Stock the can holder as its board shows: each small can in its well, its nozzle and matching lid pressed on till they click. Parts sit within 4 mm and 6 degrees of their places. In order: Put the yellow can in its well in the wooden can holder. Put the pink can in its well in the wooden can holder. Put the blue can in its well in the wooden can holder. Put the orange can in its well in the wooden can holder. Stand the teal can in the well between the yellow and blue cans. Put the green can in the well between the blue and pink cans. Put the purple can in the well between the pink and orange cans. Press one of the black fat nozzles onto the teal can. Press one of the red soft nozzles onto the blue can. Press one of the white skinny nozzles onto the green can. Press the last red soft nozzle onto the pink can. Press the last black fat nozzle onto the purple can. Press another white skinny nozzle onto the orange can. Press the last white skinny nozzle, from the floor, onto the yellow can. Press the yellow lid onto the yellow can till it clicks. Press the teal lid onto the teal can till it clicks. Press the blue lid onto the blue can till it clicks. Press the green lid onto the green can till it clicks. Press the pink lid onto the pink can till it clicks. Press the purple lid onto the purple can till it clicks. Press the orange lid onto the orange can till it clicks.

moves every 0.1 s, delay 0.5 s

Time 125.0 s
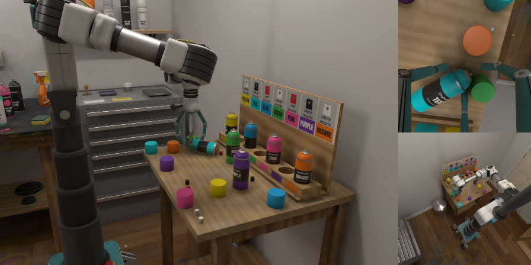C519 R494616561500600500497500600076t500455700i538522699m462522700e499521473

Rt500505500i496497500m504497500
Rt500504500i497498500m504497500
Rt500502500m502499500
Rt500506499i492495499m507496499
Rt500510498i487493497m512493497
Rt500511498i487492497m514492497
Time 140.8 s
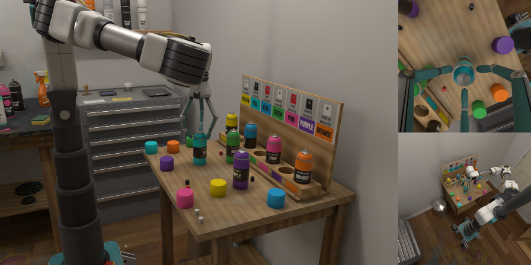C519 R503594527500600500420500560057t500464699i530517699m470517699e493516436

hold
hold
hold
R500498501
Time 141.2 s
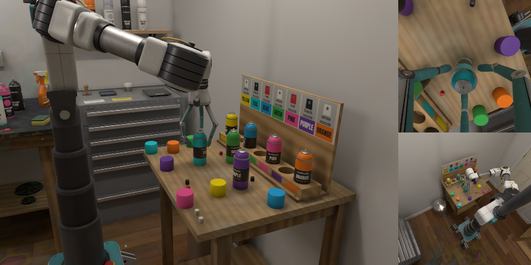C519 R503600527500600500420500560064t500461700i533519700m467519700e492518437

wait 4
Rt500506500i495498500m505497500
hold
Rt500506500i495497500m505497500
Rt500506500i496497500m505497500
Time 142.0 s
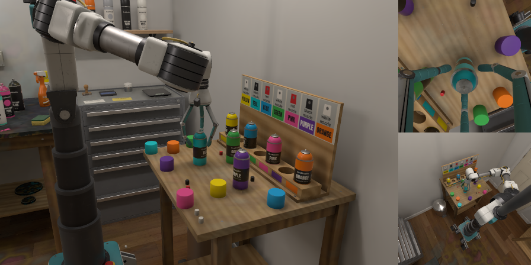C519 R503599527500600500420500560064t500461700i533519700m467519700e492518437

Rt500501500i496497500m505497500
Ri500499500m505497500
Rt500506498i494497498m505497498
Rt500516496i484491495m514492495
Rt500523494i475486492m523487492
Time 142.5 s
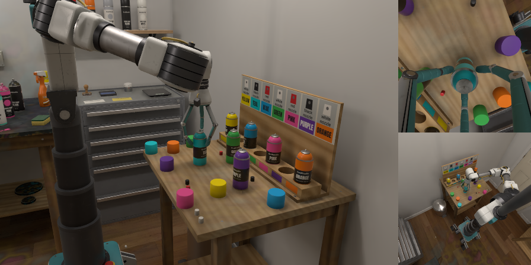C519 R503599527500600500420500560052t500468700i528517700m472516700e492518437

Rt500523494i473483491m527485491
hold
Rt500521494
hold
hold
